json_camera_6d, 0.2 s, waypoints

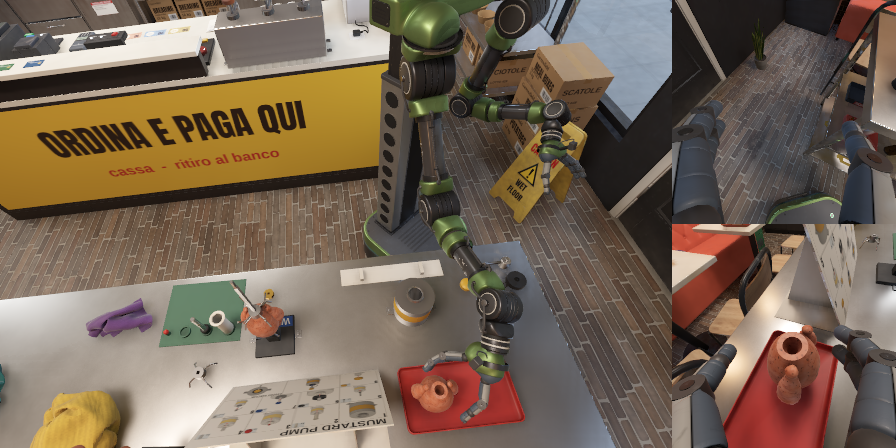R 262 392 781, -66 70 26, -51 -68 52, 107, tips 0 -63 146, 12 62 147, -12 62 146. L 780 -143 1136, 39 92 8, -90 40 -19, 126, tips 0 75 145, 12 -74 146, -12 -74 146. Base. Camera 1830, -8 -56 -82
{"right": {"position": [0.262, 0.392, 0.781], "rotation": [-0.546, -0.215, -0.810, -0.511, -0.681, 0.525], "gripper": 0.107, "thumb": [0.000, -0.063, 0.146], "index": [0.012, 0.062, 0.147], "middle": [-0.012, 0.062, 0.146]}, "left": {"position": [0.780, -0.143, 1.136], "rotation": [0.208, -0.008, -0.978, -0.895, 0.402, -0.193], "gripper": 0.126, "thumb": [0.000, 0.075, 0.145], "index": [0.012, -0.074, 0.146], "middle": [-0.012, -0.074, 0.146]}, "base": [0.000, 0.000, 0.000]}

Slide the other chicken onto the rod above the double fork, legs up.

{"right": {"position": [0.258, 0.410, 0.816], "rotation": [-0.543, -0.212, -0.813, -0.507, -0.688, 0.518], "gripper": 0.102, "thumb": [0.000, -0.060, 0.146], "index": [0.012, 0.059, 0.147], "middle": [-0.012, 0.059, 0.147]}, "left": {"position": [0.780, -0.143, 1.136], "rotation": [0.205, -0.008, -0.979, -0.895, 0.403, -0.191], "gripper": 0.126, "thumb": [0.000, 0.075, 0.145], "index": [0.012, -0.074, 0.146], "middle": [-0.012, -0.074, 0.146]}, "base": [0.000, 0.001, 0.000]}
